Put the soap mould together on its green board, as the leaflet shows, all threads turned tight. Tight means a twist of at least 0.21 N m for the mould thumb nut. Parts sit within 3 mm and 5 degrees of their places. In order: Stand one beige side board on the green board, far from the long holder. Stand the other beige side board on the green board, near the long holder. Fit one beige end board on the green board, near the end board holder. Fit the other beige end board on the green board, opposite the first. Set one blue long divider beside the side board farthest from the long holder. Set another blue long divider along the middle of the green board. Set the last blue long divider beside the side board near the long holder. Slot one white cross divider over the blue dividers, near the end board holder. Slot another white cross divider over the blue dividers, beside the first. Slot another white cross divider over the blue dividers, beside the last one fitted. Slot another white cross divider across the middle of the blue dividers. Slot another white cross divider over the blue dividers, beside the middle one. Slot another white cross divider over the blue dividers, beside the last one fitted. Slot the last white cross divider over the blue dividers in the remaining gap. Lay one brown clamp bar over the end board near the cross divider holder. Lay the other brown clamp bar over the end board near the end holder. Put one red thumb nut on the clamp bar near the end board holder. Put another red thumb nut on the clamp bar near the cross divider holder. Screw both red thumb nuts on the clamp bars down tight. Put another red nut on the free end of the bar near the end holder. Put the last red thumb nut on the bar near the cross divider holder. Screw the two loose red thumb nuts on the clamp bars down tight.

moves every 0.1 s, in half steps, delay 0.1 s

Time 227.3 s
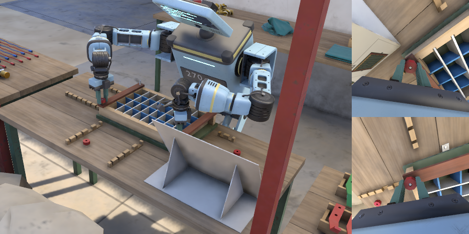C531 R425722650499600500573500568029e416667726 L516723586500600500494500600029e591674570

hold
hold
hold
R500502500500500500510 L500502500500500500510
hold
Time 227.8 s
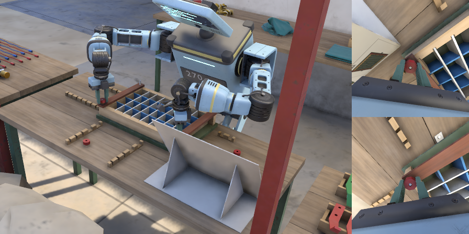C531 R425722650499600500584500554029e416667726 L516723586500600500494500600029e591674570

hold
hold
R500498500500476500500 L500498500500476500500
R500498500500436500500e500494500 L500498500500434500500
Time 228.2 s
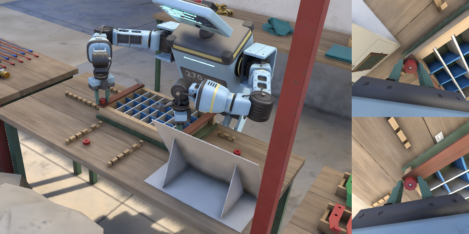C531 R425723650500600500583500556039e416667726 L516723586500600500492500600039e591674570

R500500500500408500500 L500500500500406500500
R500500498500398500500 L500502500500400500500e498498500
R500502500500396500500 L500502500498398498500
R500500500500396500500e500498502 L500500500498396498500
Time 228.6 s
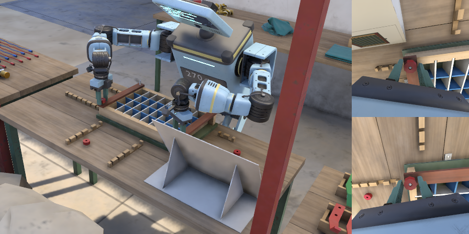C531 R425723650499600500537500593039e416667726 L516723586500600500437500578039e591674570

R500500500500398500500 L500498500498396500500
R500500500500398500500 L500500500498398500500
R500500500500396500500 L500502500500398500500
R500500500498396500500e500496502 L500500500500396500500e502498500
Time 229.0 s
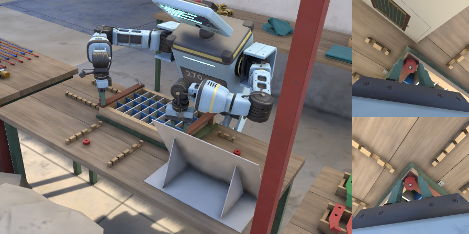C531 R425723650500600500452500588039e416667726 L516723586501600500400501501039e591675570

R500500500500398500500 L500500500498396500500
R500500500500398500500 L500498500498398500500
R500500500500396498500 L500500500500398500500
R500500500500396500500 L500500498498396500500
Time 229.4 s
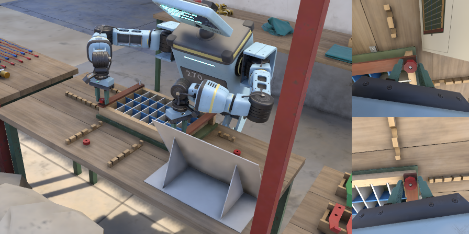C531 R425723650500600500404500528039e416667726 L516723586500600500429500430039e591675570

R500500500500398500500e500496500 L500500500498396500500e498500500
R500500500500398500500 L500500502500398500500
R500500500500398500500 L500500500500398500500
R500500500500396500500 L500502500500398500500e500500500
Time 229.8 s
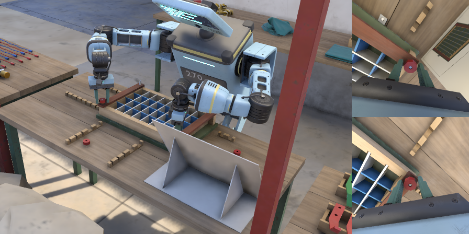C531 R425722650500600500408500461039e416667726 L516723586500600500489500401039e591676570

R500500500500396500500 L500502500498398500500
R500500500500398500500e500496500 L500500500498396500500
R500500500500398500500 L500500500500396500500
R500500500500398500500 L500500500500398500500
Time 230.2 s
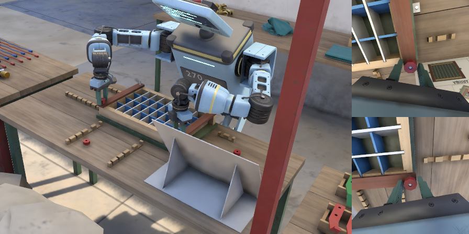C531 R425723650500600500463500407039e416667726 L516723586500600500563500422039e591676570

R500502500500396498500 L500500500498398500500
R500500500500396498500e500496500 L498498500498398500500e500498500
R500500500500398500500 L498500500500398500500
R500500500500398500500 L500500500500396500500
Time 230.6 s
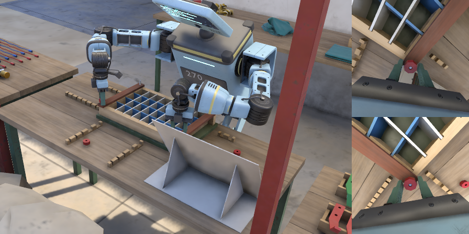C531 R425722650500600500548500412039e416667726 L515723586500600500600500499039e591677571

R500502500500398500500 L502500500498396500500
R500500500500396500500 L500500500498398500500e500500500
R500498500500420500500 L500500500500422500500
R500498500498462500500 L500500500500462500500
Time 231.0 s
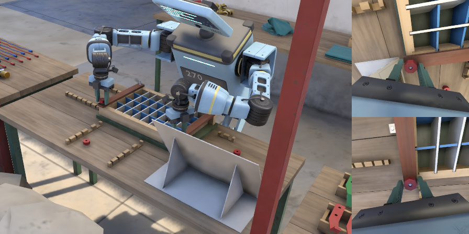C531 R425723650500600501593500463039e416668725 L516723586500600500578500563039e591678571

hold
hold
R500500500500500500461 L500500500500500500461
hold
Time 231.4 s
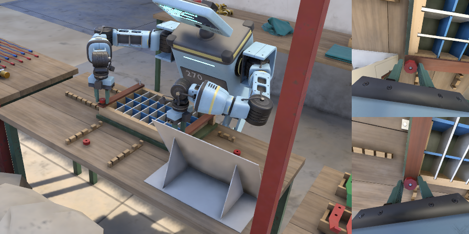C531 R425722650500600500598500479039e416668726 L516723586500600500566500575038e591678571

hold
hold
hold
hold
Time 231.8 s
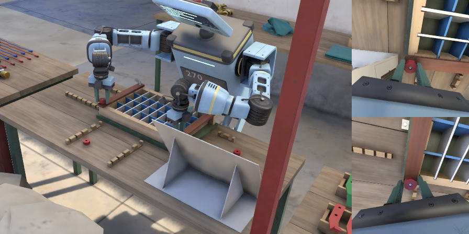C531 R425722650500600500598500479039e416668726 L516723586500600500566500575029e591678571

hold
hold
R500502498502524500500 L498500498500524500500
R500502498502566500500e500492496 L498500498500566500500
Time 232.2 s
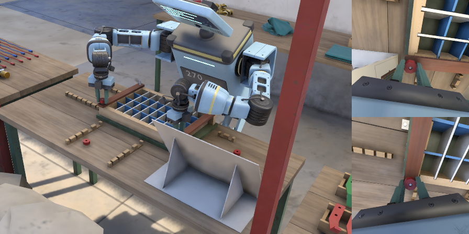C531 R425722650500600500597500477029e416668726 L516723586500600500568500573029e591678571

R500502498500594500500 L498500498500594500500
R500502500500602500500 L498500498502602500500
R500502500500604500500 L498500498502604500500e504490498
R500502498500604500500 L498500498502604500500
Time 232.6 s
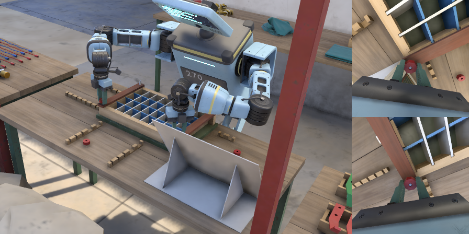C531 R425722650500600500560500420029e416668726 L516723586500600500599500514029e591678571

R500502498502602500500e500496498 L498500498502604500500
R500502498502602500500 L498500498502606500500
R500502500500604500500 L498500498502604498500
R500502500500604500500 L498500500502604498500
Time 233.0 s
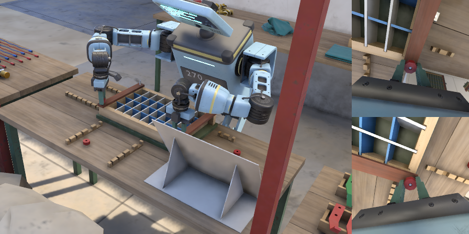C531 R425722650500600500486500401029e416667726 L516723586500600499579500439029e591677570

R500502500502602498500e500496498 L498500500502604498500e496494500
R500502498500602498500 L498500498502604498500
R500502498500604500500 L498500498502604498500
R500502498500604500500 L498500500502604498500e496494500
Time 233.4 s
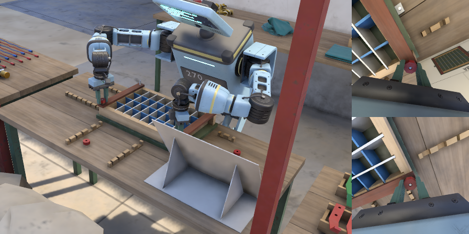C531 R425723650500600500420500440029e416667726 L516723586500600500514500401029e591676570

R500502500500602498500 L498500500502606498500
R500502500500602498500e500494502 L498500500502606500500
R500502500500604498500 L498500500502604500500
R500502498500604498500 L498500500502604498500e496494500
